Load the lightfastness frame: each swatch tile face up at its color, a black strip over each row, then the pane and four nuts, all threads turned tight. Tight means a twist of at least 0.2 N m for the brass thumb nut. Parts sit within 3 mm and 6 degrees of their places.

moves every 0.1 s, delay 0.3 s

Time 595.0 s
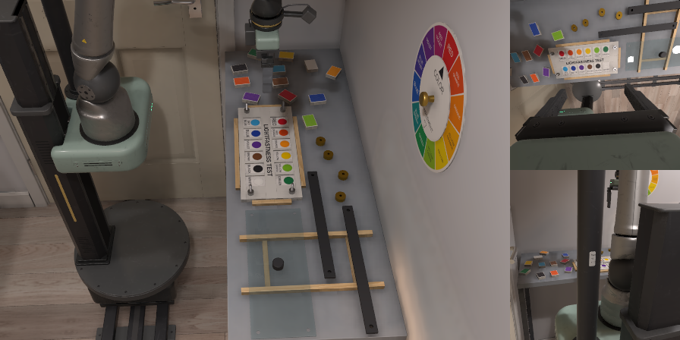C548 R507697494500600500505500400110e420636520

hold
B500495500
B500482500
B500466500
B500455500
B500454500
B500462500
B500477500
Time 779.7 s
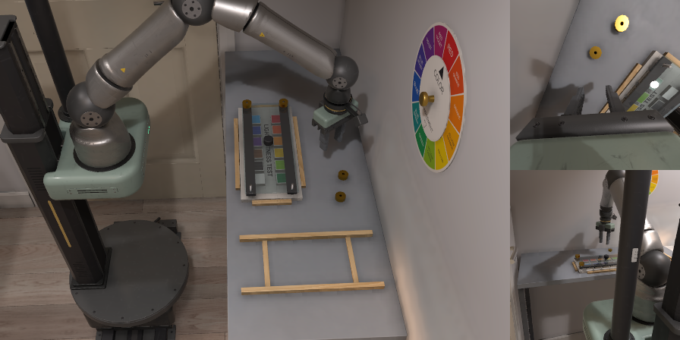C548 R552758495500600500428500431040e470665511

R502518498500475499500
R500513500500484500500
R500507500500491500500
hold
hold
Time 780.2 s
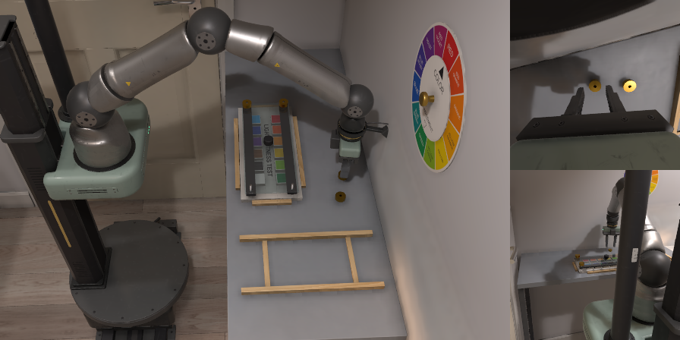C548 R559767485500600500490500400040e477673500

hold
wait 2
R500506500
R500512500
R500513500
R500510500
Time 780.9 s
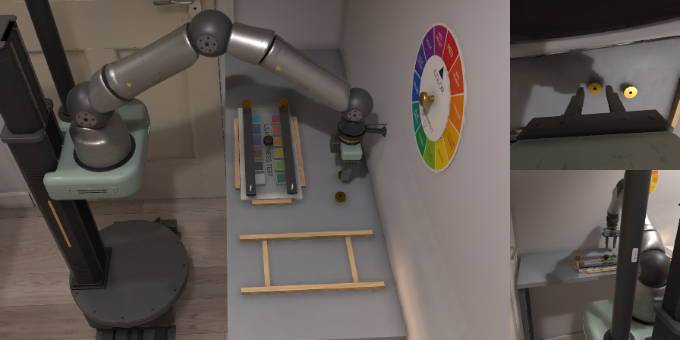C548 R559770484500600500502500400040e478674499

hold
hold
R499500500500500500474
hold
hold
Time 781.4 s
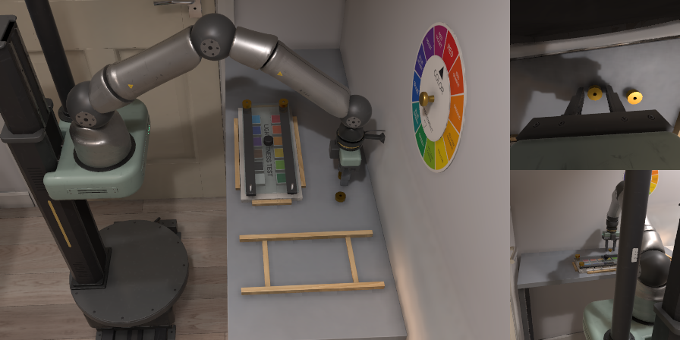C548 R559775484500600500502500400040e479676499

hold
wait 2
R500495500500496500500
R500488500500490500500
R501478500500482500500
R500470500500473500500
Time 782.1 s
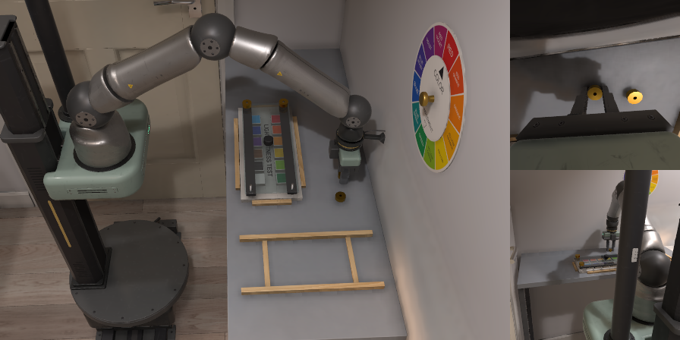C548 R559775484500600500502500400026e479676499

R496465499500463500500
R493465497500456500500e485483492
R487474494500452500500
R482485492500450500500
R479494490500450500500
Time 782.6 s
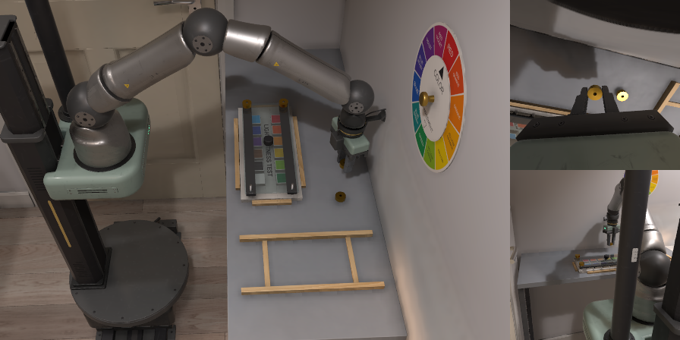C548 R558762484500600500544500410026e475670496

R477499490500450500500
R476500490500450500500
R476499490500450500500
R477500490500450500500
R476500489500450500500
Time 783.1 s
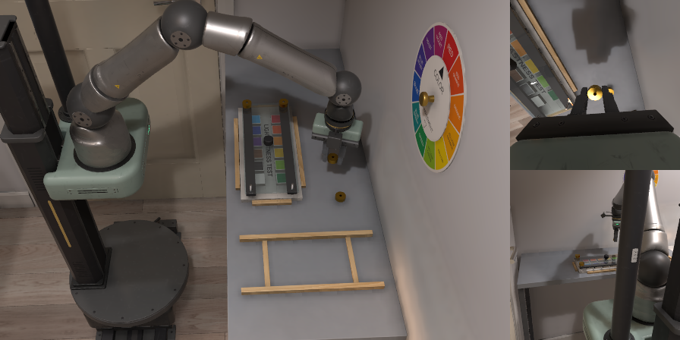C548 R550754480500600500596500473026e465661488

R476499489500449500500
R477499490500450501500
R478501490500454501500
R480502491500459500500
R485507493500468500500e488500480
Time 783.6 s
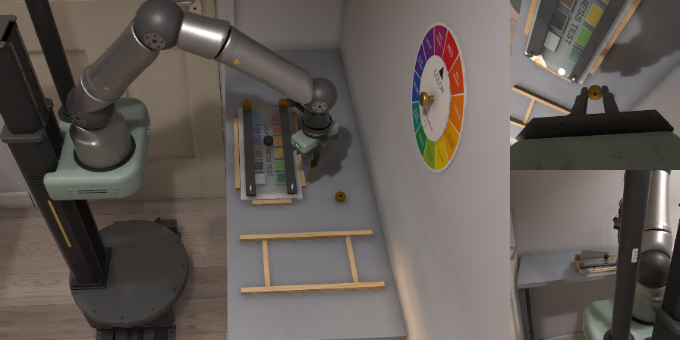C548 R535754474500600500570500572026e454654479

R489514496500477500500e493508469
R495516497501488500500e498511473
R499512499501496500500e502508486
R500507501e502504495
Re500501499
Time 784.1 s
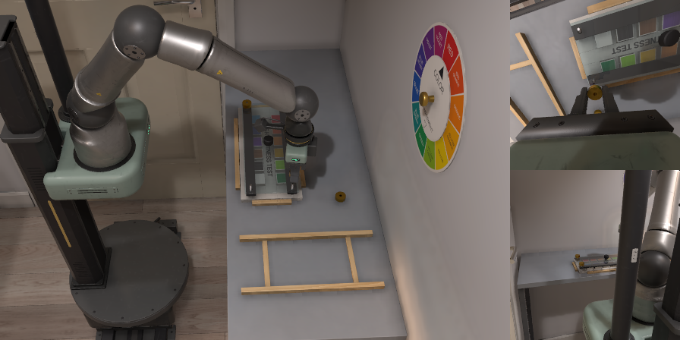C548 R526756470500600500511500599026e447653468

hold
hold
hold
R501503500
R501506499e502506492
R501508499e502507489
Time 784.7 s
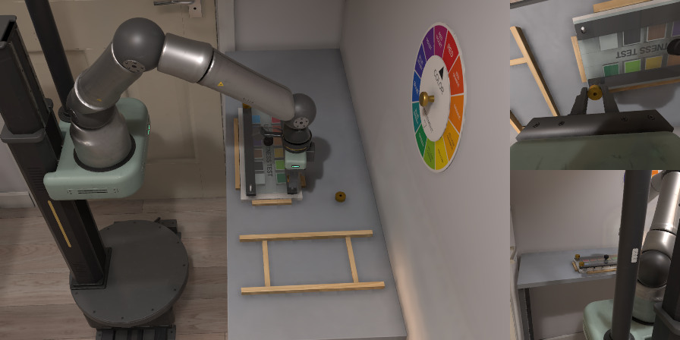C548 R525761470500600500503500600026e447656464

R500509499e502506491
R500509501e502506493
R500507500e502505494
R500503500e501503496
hold
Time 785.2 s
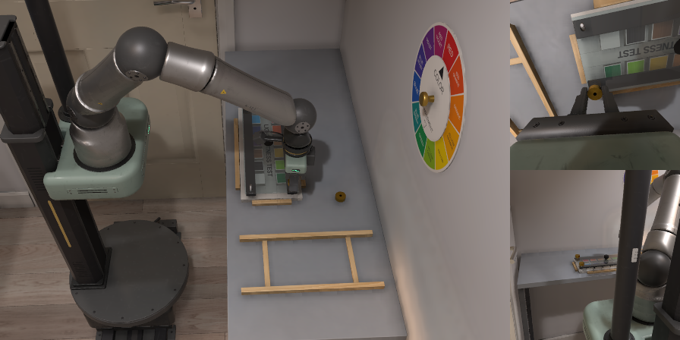C548 R525765469500600500504500600026e448658461

hold
R500502500500524500500
R500502500500548500500
R500501500500556500500
R500501500500556500500
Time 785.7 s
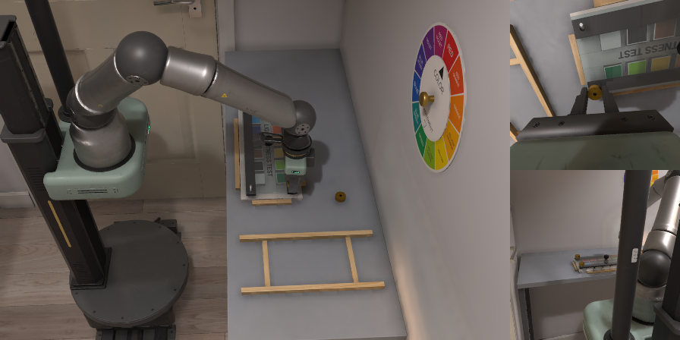C548 R525766469500600500509500600026e449660459

R500501500500557500500
R500501500500557500500
R500501500500556500500
R500501500500556500500
R500501500500556500500
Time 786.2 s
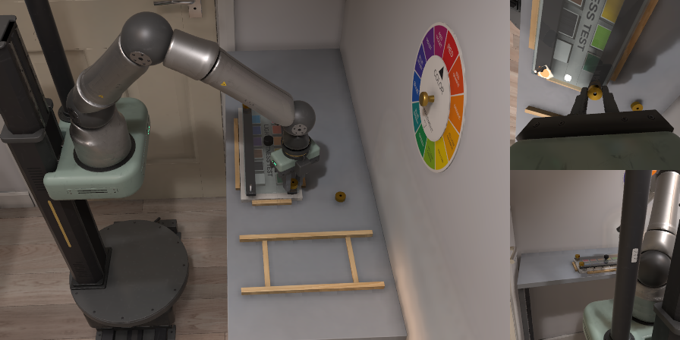C548 R525766469500600500591500541026e450656469

R500501500500556500500
R500501500500556500500
R500501500500556500500
R500501500500556500500
R500501500500557500500
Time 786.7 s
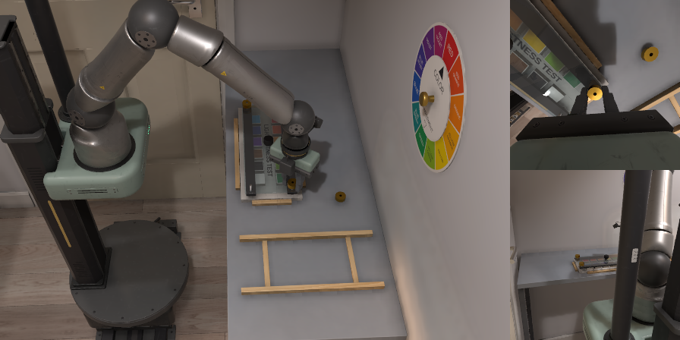C548 R525766469501600500579500439026e452653478

R500501501500557500500
R500501501500556500500
R500501501500556500500
R500501500500556500500
R500501500500556500500
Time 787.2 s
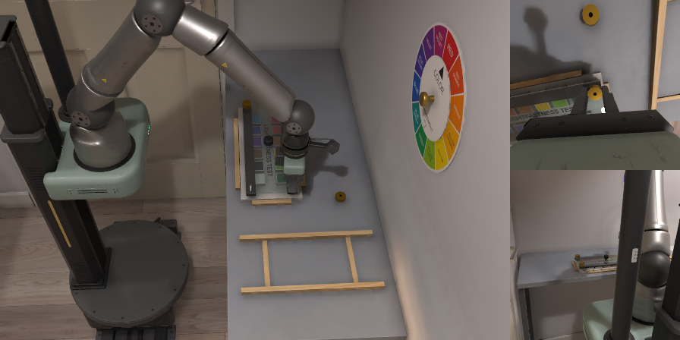C548 R525766469500600499483500401026e455652488

R500501500500556500500
R500501500500556500500
R501501500500556500500
R501501500500556500500
R501501500500557500500
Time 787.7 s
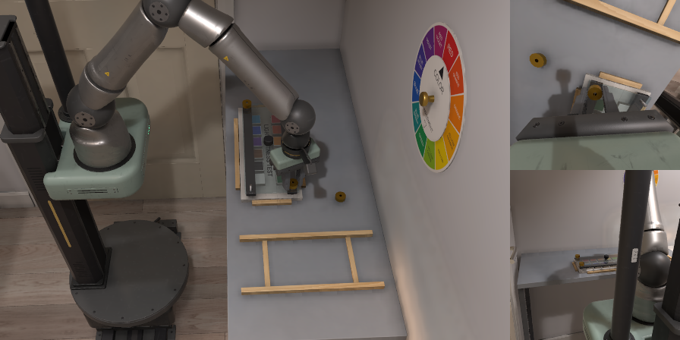C548 R525766470500600500405500468026e457653496

R500501500500556500500
R500501500500556500500
R500501500500556500500
R500501500500556500500
R500501500500556500500
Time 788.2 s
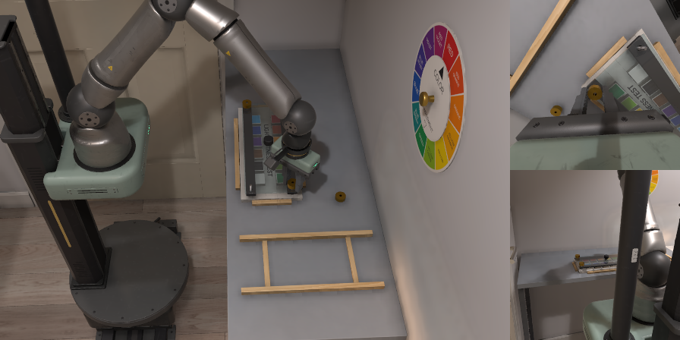C548 R525766470500600500420500560026e460655505

R500501500500556500500
R500501500500556500500
R500501500500552500500e511516526
R500501500500532500500
R500501500500511500500
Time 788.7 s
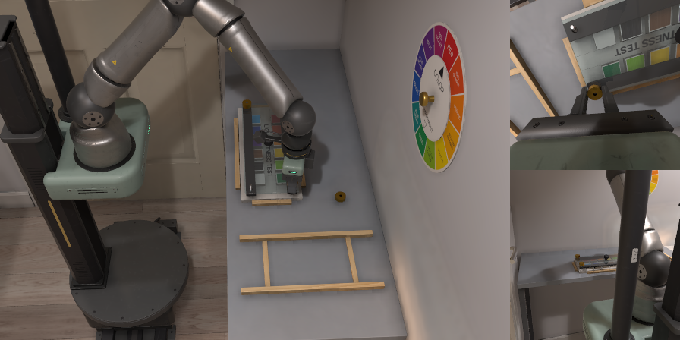C548 R525766469500600501526499597026e464659515

hold
hold
R500501500500499500510
R500501500500499500508
hold
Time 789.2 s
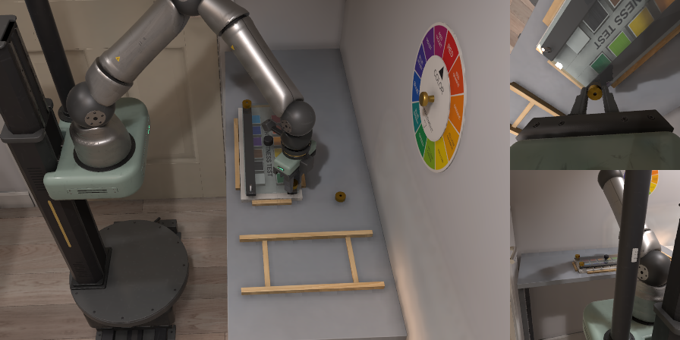C548 R525766469500600500562499579026e466663522

R500500500500500500500
R500500500500488500500
R500500500500465500500
R500500500500450500500
R500500500500446500500
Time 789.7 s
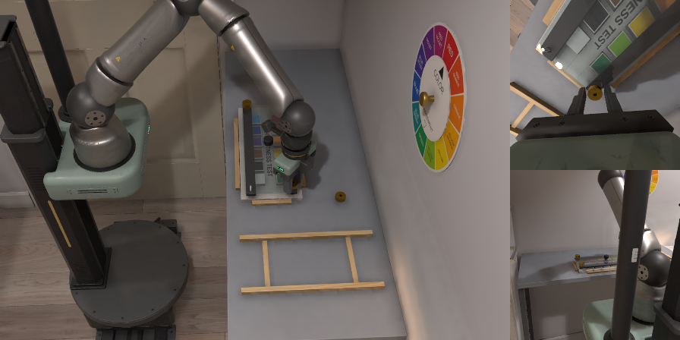C548 R525766469500600500559500580034e466663522

R500499500500446500500
R500499500500446499500
R500500500500446500500
R500500499500446500500
R501500500500446500500
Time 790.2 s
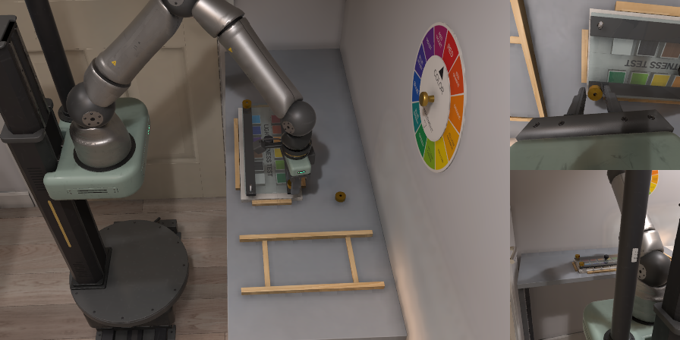C548 R525766469500600500469500595034e463658514

R500500500500446500500
R500500500500446500500
R500500500500446500500
R500500500500445500500
R500500500500446500500
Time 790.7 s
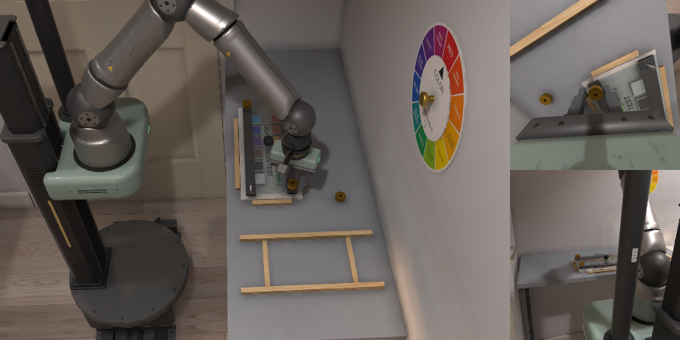C548 R525766469500600500402500521034e460655504

R500499500500446500500
R500499500500446500500
R500500500500446500500
R500500500500446500500
R500500500500446500500
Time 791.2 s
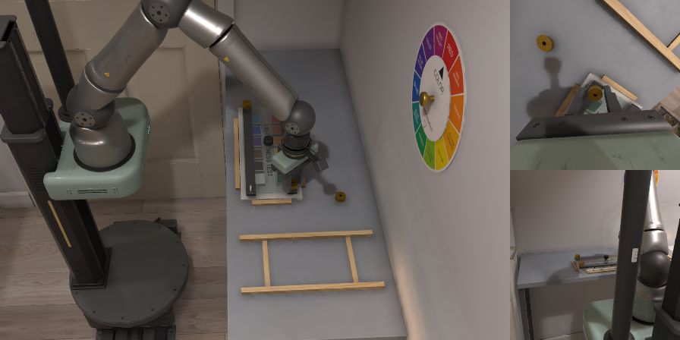C548 R525766469500600500426500433034e457653496

R500500500500446500500
R500500500500446500500
R500500500500445500500
R499500500500446500500
R499500500500446500500
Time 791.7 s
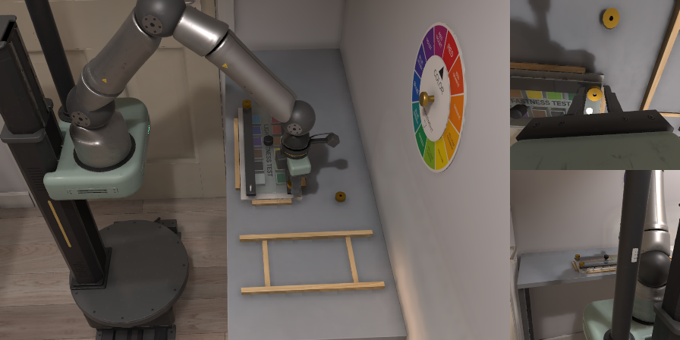C548 R525766469501600500531500405034e455652487

R500500500500446500500
R501500500500446500500
R500500500500446500500
R500500500500446500500
R500500500500446500500
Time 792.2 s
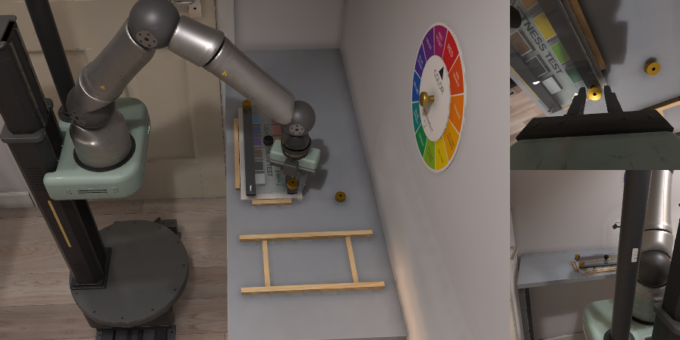C548 R525766469500600500598500479034e453653479

R500500500500445500500
R500500500500458500481
R500500500500481500500
hold
hold
